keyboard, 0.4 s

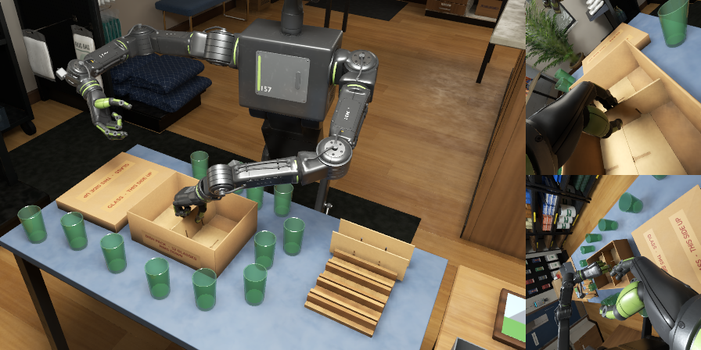R -376 686 1172, 94 1 -34, -20 82 -54, 64, tips 15 7 124, 24 86 126, 6 86 125, -10 40 66, -22 39 60. L -173 906 1011, -3 100 3, 87 4 -49, 17, tips 15 -31 124, 24 -62 125, 6 -63 125, -10 -41 63, -22 -39 58. Base. Camera 981, 2 60 80, 100 -3 0

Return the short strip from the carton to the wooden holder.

L> x9 thumb 0 -5 0 index 0 6 0 middle 0 4 0 ring 0 1 2 little 0 0 2
